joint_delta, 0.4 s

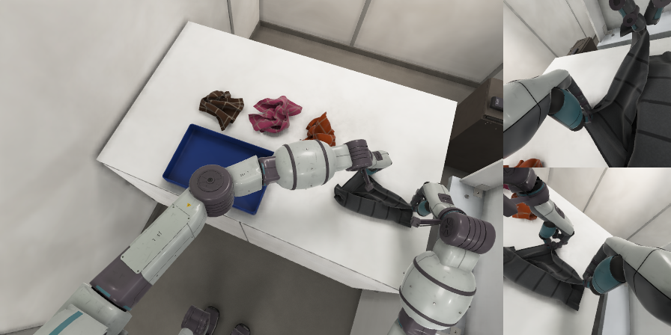R joints 65 36 -4 94 41 -89 -1, 817 -429 927, 1 1 -100, 99 14 1, 0, tips 19 52 151, 25 67 154, 9 55 79. L joints 106 -4 -85 48 67 -49 16, 911 -275 825, 0 0 -100, -76 65 0, 0, tips 21 -47 151, 25 -66 152, 9 -56 79. Torso joints 405. Base. Camera 404 -83 1847, 30 20 -93, 45 -89 -4

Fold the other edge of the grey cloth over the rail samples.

R501500500500500500500500t507532485i507466482m500500500 L501507498513490498519500t505467485i506529485m500501500 B500500500
